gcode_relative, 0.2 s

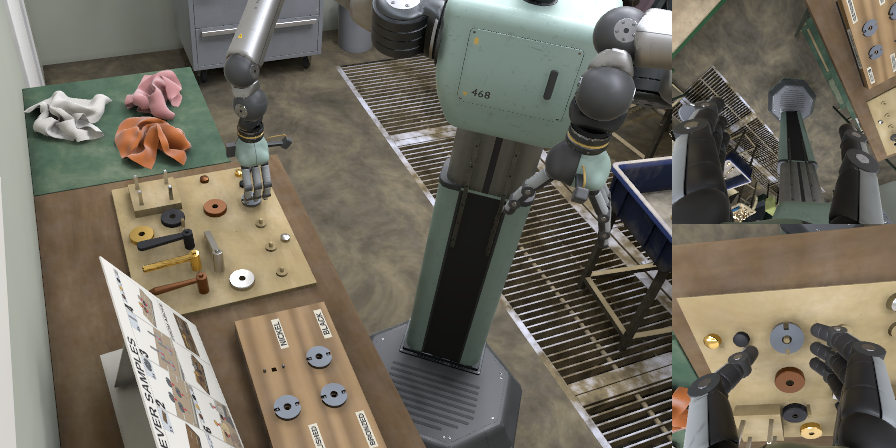R 105 -540 64, 0 -1 -100, 78 63 -1, 60, tips 0 -40 145, 23 38 147, 0 38 147, -23 38 147. L 394 116 428, 0 0 -100, 0 -100 0, 126, tips 0 76 145, 23 -74 147, 0 -74 147, -23 -74 147. Base. Camera 1307 -10 1160, -71 -18 -68, -31 95 6

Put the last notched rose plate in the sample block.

T1 G91 G1 X3.5 Y0.3 Z-15.8 A0.0 B0.0 C0.0 S60.9
